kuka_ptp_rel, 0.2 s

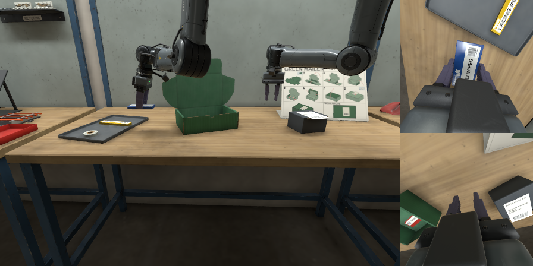R joints 6 8 -44 100 50 -103 4, 376 -83 127, 0 0 -100, -16 -99 0, 33. L joints -21 1 30 114 44 -90 19, 218 521 131, 0 22 -98, 100 2 1, 55. Torso joints 652. Base. Camera -680 205 323, 94 6 -34, 6 -100 -2

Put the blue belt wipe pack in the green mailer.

L: PTP_REL {A1 -6.19, A2 5.94, A3 -12.19, A4 4.27, A5 4.19, A6 -2.13, A7 13.58}
L: GRIP(52.9)
